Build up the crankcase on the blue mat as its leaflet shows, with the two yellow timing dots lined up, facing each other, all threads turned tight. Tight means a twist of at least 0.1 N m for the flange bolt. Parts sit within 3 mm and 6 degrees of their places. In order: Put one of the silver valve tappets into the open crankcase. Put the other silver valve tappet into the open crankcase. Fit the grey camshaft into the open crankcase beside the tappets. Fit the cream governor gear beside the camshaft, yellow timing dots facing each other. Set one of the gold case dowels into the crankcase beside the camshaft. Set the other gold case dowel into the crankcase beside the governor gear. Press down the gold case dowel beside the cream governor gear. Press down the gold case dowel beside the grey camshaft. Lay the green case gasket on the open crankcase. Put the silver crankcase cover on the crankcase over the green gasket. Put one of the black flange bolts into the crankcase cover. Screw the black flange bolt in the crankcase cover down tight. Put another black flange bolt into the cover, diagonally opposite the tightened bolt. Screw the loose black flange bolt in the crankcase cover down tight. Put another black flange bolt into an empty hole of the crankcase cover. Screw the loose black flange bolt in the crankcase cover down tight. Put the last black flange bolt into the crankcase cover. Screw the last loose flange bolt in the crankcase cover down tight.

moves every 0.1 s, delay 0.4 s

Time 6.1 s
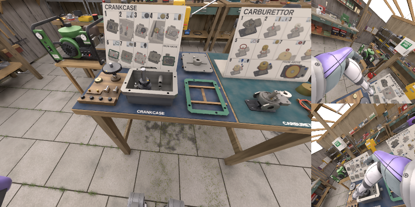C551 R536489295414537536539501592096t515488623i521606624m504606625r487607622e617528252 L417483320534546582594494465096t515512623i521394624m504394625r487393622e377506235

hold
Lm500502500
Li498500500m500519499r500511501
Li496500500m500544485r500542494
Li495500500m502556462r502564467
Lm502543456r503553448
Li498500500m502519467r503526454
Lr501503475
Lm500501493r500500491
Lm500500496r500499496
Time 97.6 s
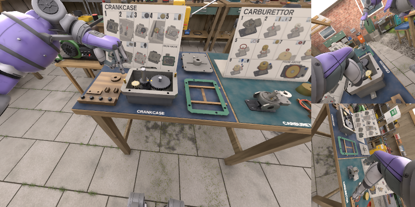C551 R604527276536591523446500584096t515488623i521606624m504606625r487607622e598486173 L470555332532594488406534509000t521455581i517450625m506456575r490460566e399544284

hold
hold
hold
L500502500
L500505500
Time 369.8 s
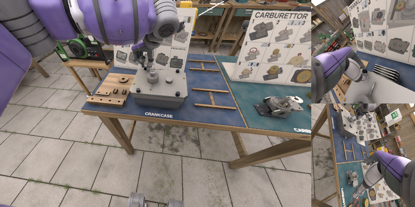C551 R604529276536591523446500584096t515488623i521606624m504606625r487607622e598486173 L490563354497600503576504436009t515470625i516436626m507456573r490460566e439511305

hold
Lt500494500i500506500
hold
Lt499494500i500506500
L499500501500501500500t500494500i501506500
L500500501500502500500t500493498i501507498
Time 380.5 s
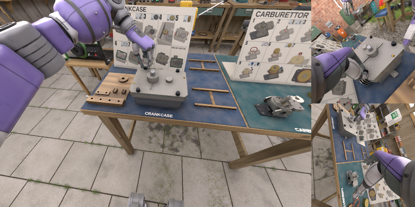C551 R604528276536591523446500584096t515488623i521606624m504606625r487607622e598486173 L490562355505600498407506535005t517468625i515439626m507455563r489457555e432526305

L500500499500455499500m500499504
L501501499500455500500m500500502e492482492
L501499499500456500500m499500502r500500501e502478498
L501499500500454500500
L500499501500451499500m500500502
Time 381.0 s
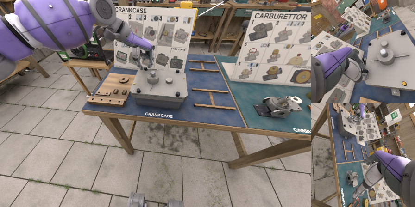C551 R604529276536591523446500584096t515488623i521606624m504606625r487607622e598486173 L490563355504600502410505457010t516471624i515435625m507457570r490460564e411522296

L501501501500447499500e533486515
L501500501500443500500m500500501
L501499500500442501500
L501500500499440501500e559496518
L501501500499440501500e562494513
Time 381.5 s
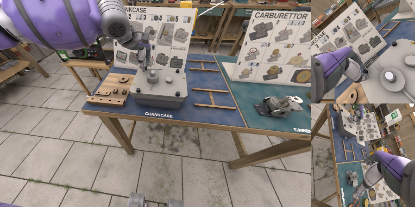C551 R604529276536591523446500584096t515488623i521606624m504606625r487607622e598486173 L490563354502600505472505404010t515471624i516435625m506457573r490460566e413513296

L501502499499440501500e565486506
L501501498499454501500e553484500
L501499499500476501500
L500499499500493500500
L499500500
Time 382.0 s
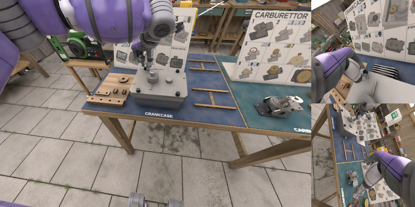C551 R604529276536591523446500584096t515488623i521606624m504606625r487607622e598486173 L490563355498600504561504421010t515471624i516435625m506457574r490460566e440508304

hold
L501501500t500496500i500504500
hold
Lt500496500i500504500
Lt499496500i500505500
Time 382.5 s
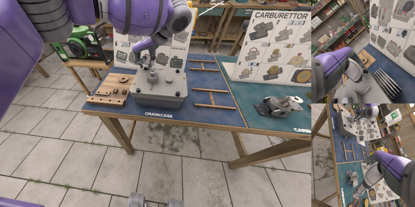C551 R604529276536591523446500584096t515488623i521606624m504606625r487607622e598486173 L490563354496600502593505464010t515471624i516435625m506457574r490460566e454504304

L500500500500501500500
L500500500500502500500t500496500i501505500
L500500500500503500500t501497499i501504499
L500500500500503500500t501491497i502510496m500500497r500499498
L500501500500507500500t502485494i503516493r500500497
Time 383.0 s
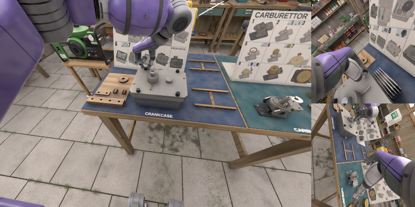C551 R604529276536591523446500584096t515488623i521606624m504606625r487607622e598486173 L490563354496600502593505463003t515467624i516440625m506457574r490460566e453504304

L500500500500514500500t501484494m500500497
L500500500500527500500i502516494m500500497r500500497e475490495
L499500501500544500500m500500497r500500497
L499500501500555500500m500500497e447491488
L499500500500558499500t502484495m500500497r500500497
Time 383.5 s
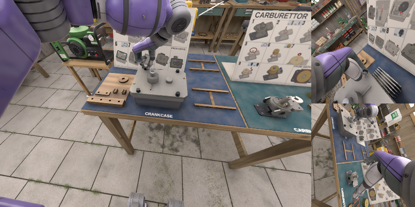C551 R604529276536591523446500584096t515488623i521606624m504606625r487607622e598486173 L490563354495600502590505457001t516465624i516442625m506457572r490459564e452504304

L499500500500559499500
L500500500500558499500m500500497r500499497e448513483
L500500500500555499500
L500500501500547499500m500500497r500499498e471512488
L500500501500543499500
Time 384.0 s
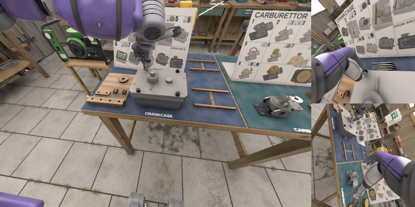C551 R604529276535591523446500584096t515488623i521606624m504606625r487607622e598486173 L490563354498600505533505406001t515465624i516442625m506456568r490460560e430500299

L500500501501541500500
L500500501501539500500m500499499r500499499
L500500501500538500500e500534508
L500499501500543500500e511546514
L500500501500549500500e526543519
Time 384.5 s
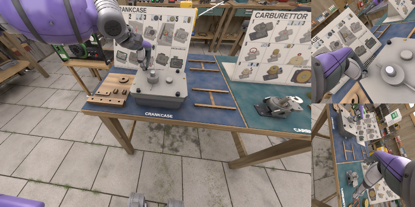C551 R604529276536591523446500584096t515488623i521606624m504606625r487607622e598486173 L490564354503600503443505418001t515465624i516442625m506456564r490458557e411507293

L500500501500553500500
L500500501500555500500
L501500500500547500500
L501500499500528500500
hold
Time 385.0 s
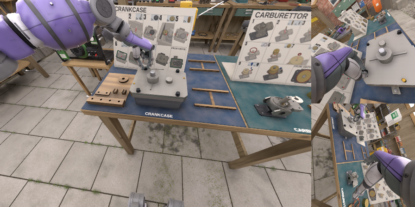C551 R604529276536591523446500584096t515488623i521606624m504606625r487607622e598486173 L490563355505600501402505480001t517465624i516442625m506455563r490457556e415525298

L500499499500502501500
hold
hold
L500499500500499501500t499489496i502511496
L500499500500498501500t500497499i501502499
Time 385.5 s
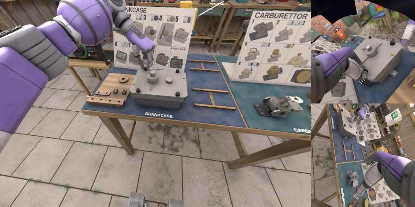C551 R604529276536591523446500584096t515488623i521606624m504606625r487607622e598486173 L490564355506600498410507542001t517465624i516442625m506455563r490457556e434527305

L500499500500496500500t500501500i500499500
L500499500500493500500t500501500i500499500
L500499500500486500500t500502500i499498500
L500499500500477500500t500502500i499498500e470499491
L499500500500463500500t500503500i499496500
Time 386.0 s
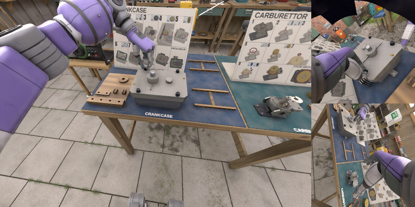C551 R604529276536591523446500584096t515488623i521606624m504606625r487607622e598486173 L490563355505600498409505542002t517465624i516442625m506455563r490457556e435527305

L499500499500451500500
L499499499500449499500m500500502r500501504
L500499499500453499500t499501500m500501507r500501505e472486483
L500500499500455499500t499500500i500499500m500500505r500501505
L501500499500456499500m500500503r500501506
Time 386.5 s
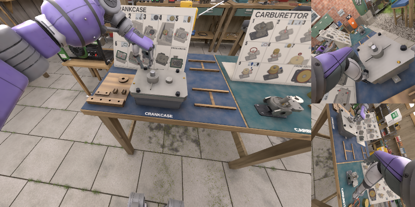C551 R604529276535591523446500584096t515488623i521606624m504606625r487607622e598486173 L490563355505600500400505507007t517469625i515439625m506455563r490457556e422526301

L501500499500456499500t499500500m500502504r500501505
L501500500499452500500m500502504r500501504
L500500501499447500500m500501504
L501499501500443500500
L501500501500443500500m500499502e546491520
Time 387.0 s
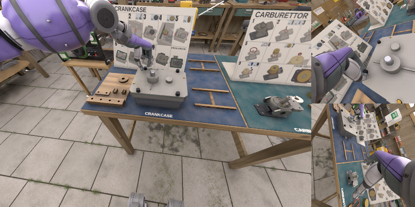C551 R604528276536591523446500584096t515488623i521606624m504606625r487607622e598486173 L490563354503600504430505429010t516470625i515436625m506456568r490459562e409520294

L501500500500442501500
L501500500500441501500e559490516
L501502499499442501500e562477509
L500501499499442501500e564470502
L500499499500459501500e547480499
